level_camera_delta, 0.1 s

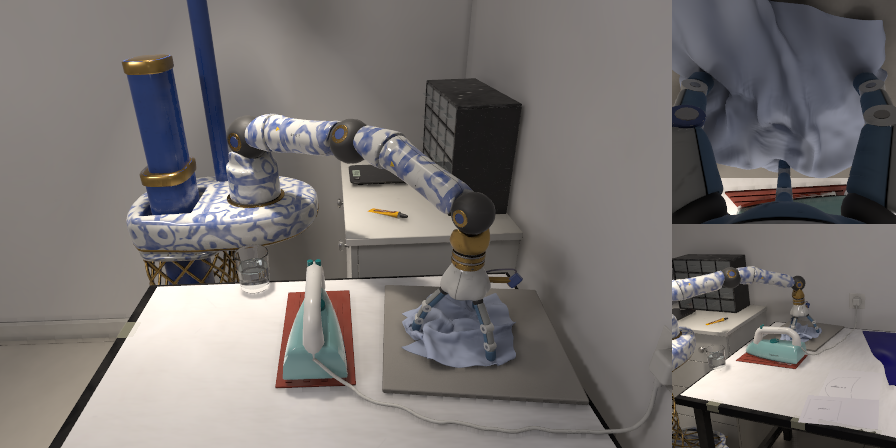R 227 595 716, 0 100 0, -59 0 -81, 142, tips 0 -88 144, 75 43 144, -74 43 144. Camera 618, -2 45 90, 100 4 0

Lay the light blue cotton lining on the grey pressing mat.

R499512500500500500500t500499499i504502498m496502498
